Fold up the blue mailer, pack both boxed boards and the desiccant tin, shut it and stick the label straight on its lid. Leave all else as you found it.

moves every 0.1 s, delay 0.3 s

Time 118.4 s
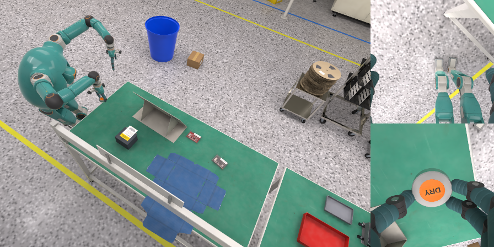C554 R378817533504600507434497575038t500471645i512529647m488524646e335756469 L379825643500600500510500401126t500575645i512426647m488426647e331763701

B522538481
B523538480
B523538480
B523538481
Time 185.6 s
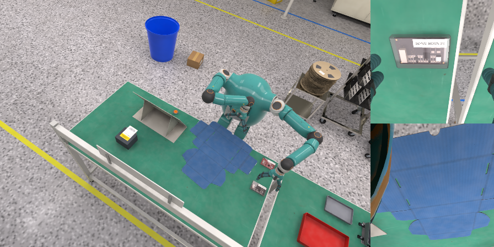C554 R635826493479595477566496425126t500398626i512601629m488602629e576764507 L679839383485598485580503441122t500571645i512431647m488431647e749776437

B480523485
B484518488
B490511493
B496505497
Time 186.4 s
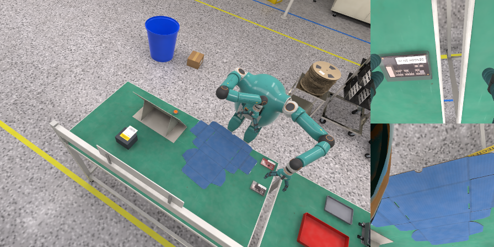C554 R655826497477595479560497420126t500398626i512601629m488602629e594764515 L690838384484598486576503435122t500571645i512431647m488431647e762776433

hold
L500500500
hold
hold
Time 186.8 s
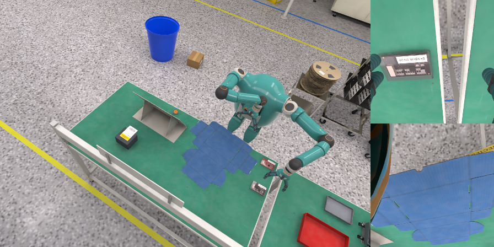C554 R654826497477595479560496420126t500398626i512601629m488602629e594764515 L690838384484598486576503435122t500571645i512431647m488431647e762776433

hold
Li500499500m500499500
Lt500502500i500497500m500497500
Lt500503500i500496500m500496500
Lt500504500i500496500m500496500
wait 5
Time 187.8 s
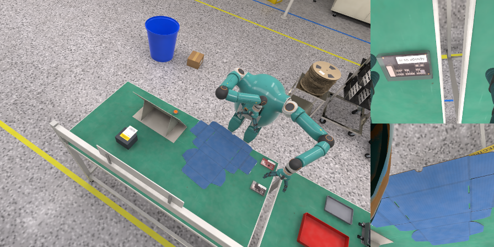C554 R654826497477595479560496420126t500398626i512601629m488602629e594764515 L690838384484598486576503435126t500575645i512426646m488426647e762776433

Rt500503503i500498502m500498502
Rt500511509i500489508m500489508
Rt500520515i500479514m500479514
Rt500523516i500476515m500476515
Ri500482510m500482510
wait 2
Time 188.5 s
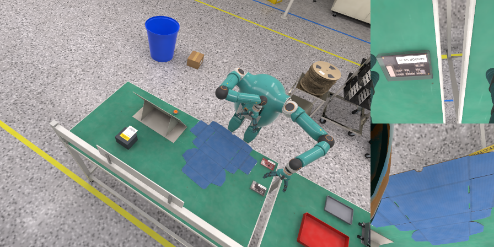C554 R654826497477595479560496420126t500416640i512584641m488584641e594764515 L690838384484598486576503435126t500575645i512426646m488426647e762776433

hold
R485500481501497496500t500504501i500495501m500495501 L492498523503500500500t500496500i500504500m500504500
R468500465502494492500t500512500i500487500m500487500 L484495547505501501500t500488500i500512500m500512500
R456501469502494490500t500512500m500487500 L480494556506501500500t500488500i500512500m500512500
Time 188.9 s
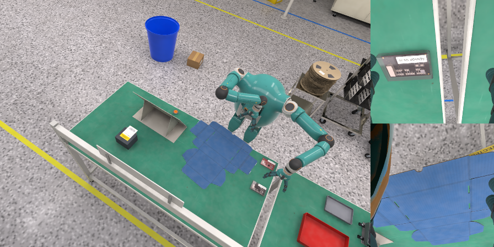C554 R654826497477595479560496420126t500425645i512574646m488575646e594764515 L690838384484598486576503435126t500575645i512426646m488426647e762776433

R451502482502493489500t500510500i500489500m500489500 L480494557507500500500t500489500i500511500m500511500
R452503504502493490500t500507500i500489500m500488500 L481494556507500501500t500493500i500511500m500511500
R454504524501494492500t500506500i500488500m500488500 L482494555507501501500t500494500i500511500m500511500
R456505535501495493500t500506500i500489500m500488500 L481493556507501501500t500495500i500511500m500511500
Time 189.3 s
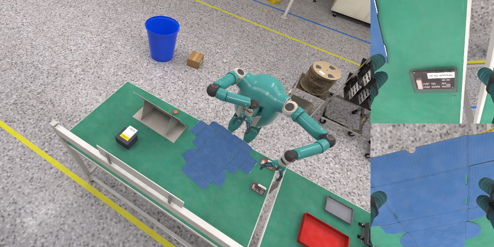C554 R637826485493598480566490426106t500437646i512561647m488561647e575771530 L683836407484598494575508435106t500562646i512439647m488439647e763775434

R457505537502495493500t500506499i500489497m500488496 L480494555507501500500t500494500i500511498m500511498e486500493
R456505536502495493500t500507500i500488493m500488492 L481495555507501500500t500493500i500512494m500511494
R456505535502495493500t500508500i500487488m500487486 L481494554507501501500t500492500i500512489m500512489
R457504535502495494500t500509498i500489487m500494492e494493571 L482494555507501501500t500491498i500511486m500511486
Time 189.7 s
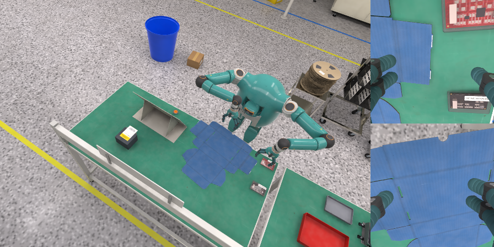C554 R618828499506598481571483432084t500445646i512547646m488546646e559776558 L675833432483598504574515435086t500555646i512452646m488453646e760775432

R460504533502496494500t500510494i500496493m500497493 L483495551506500500500t500491495i500504493m500504493
R475503520501498496500t500510491i500498495m500498496 L489497531504500500500t500491491i500503494m500503494
Rt500510488 L496500510t500490488
R500500499t500504493 Lt500495493
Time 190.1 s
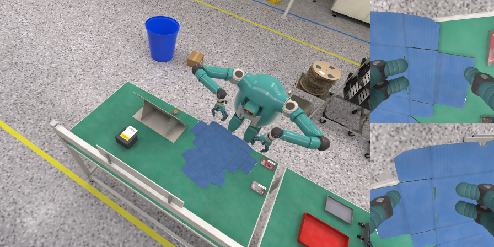C554 R600830514516597484573477436060t500456644i512532633m488534634e556774590 L668831456483598513574521436061t500544644i512467633m488467633e750777428

Rt500502495 L501500499t500497495
Rt500502496 Lt500498496
R499513501t500502500i500499500m500499499 L500513500t500498498i500501500m500501500
R499534501t500502502i500497499m500497499 L500535499t500499502i500502500m500502500
